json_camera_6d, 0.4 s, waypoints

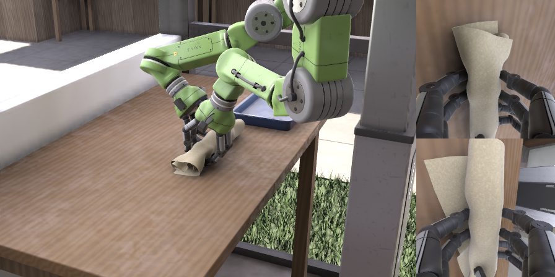R 24 -12 1450, 64 76 -8, 60 -57 -56, 43, tips 19 -29 147, 18 30 147, -18 29 147, -18 -31 147. L -17 31 1365, -32 74 58, -82 -53 22, 41, tips 18 27 147, 18 -30 147, -18 -31 147, -18 28 147. Base. Camera 1406, 0 -92 -39
{"right": {"position": [0.024, -0.012, 1.450], "rotation": [0.471, -0.310, 0.826, 0.604, -0.569, -0.558], "gripper": 0.043, "thumb": [0.019, -0.029, 0.147], "index": [0.018, 0.030, 0.147], "middle": [-0.018, 0.029, 0.147], "ring": [-0.018, -0.031, 0.147]}, "left": {"position": [-0.017, 0.031, 1.365], "rotation": [-0.469, 0.410, -0.782, -0.821, -0.528, 0.216], "gripper": 0.041, "thumb": [0.018, 0.027, 0.147], "index": [0.018, -0.030, 0.147], "middle": [-0.018, -0.031, 0.147], "ring": [-0.018, 0.028, 0.147]}, "base": [0.000, 0.000, 0.000]}

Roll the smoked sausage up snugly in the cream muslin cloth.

{"right": {"position": [0.025, -0.014, 1.449], "rotation": [0.467, -0.306, 0.830, 0.610, -0.567, -0.553], "gripper": 0.029, "thumb": [0.019, -0.025, 0.145], "index": [0.018, 0.022, 0.144], "middle": [-0.018, 0.022, 0.144], "ring": [-0.018, -0.022, 0.144]}, "left": {"position": [-0.015, 0.031, 1.365], "rotation": [-0.469, 0.411, -0.781, -0.821, -0.530, 0.214], "gripper": 0.023, "thumb": [0.018, 0.017, 0.144], "index": [0.018, -0.015, 0.143], "middle": [-0.018, -0.017, 0.144], "ring": [-0.018, 0.014, 0.143]}, "base": [0.000, 0.000, 0.000]}
